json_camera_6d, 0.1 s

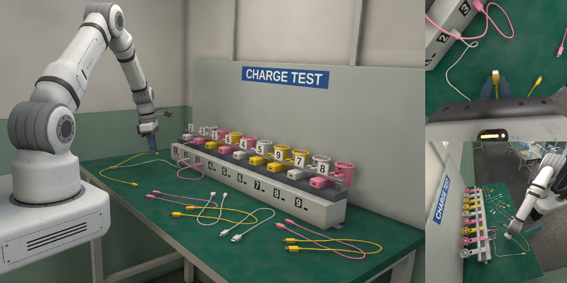R -233 40 1420, 14 96 23, -7 24 -97, 15. Base. Camera 472, 2 -97 -23
{"arm": {"position": [-0.233, 0.040, 1.420], "rotation": [0.987, -0.121, -0.101, -0.070, 0.240, -0.968], "gripper": 0.015}, "base": [0.000, 0.000, 0.000]}

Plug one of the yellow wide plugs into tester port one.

{"arm": {"position": [-0.218, 0.018, 1.464], "rotation": [0.981, -0.168, 0.095, 0.135, 0.242, -0.961], "gripper": 0.000}, "base": [0.000, 0.000, 0.000]}
